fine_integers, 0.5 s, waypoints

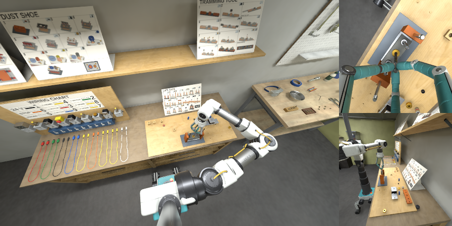R 377 -321 206, 0 0 -100, 100 8 0, 4, tips 0 -9 199, 8 4 199, -7 4 199. Base. Camera 48 -26 1088, 53 -11 -84, -21 -98 -1
37724,-32127,20554,-21325,-23044,57,435,0,-872,19874,836,368,19908,-671,414,19910,0,0,0

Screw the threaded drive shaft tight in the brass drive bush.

37781,-32128,20440,-30776,-6266,-50,0,0,85,19559,-583,-186,19397,494,-365,19402,0,-42,0
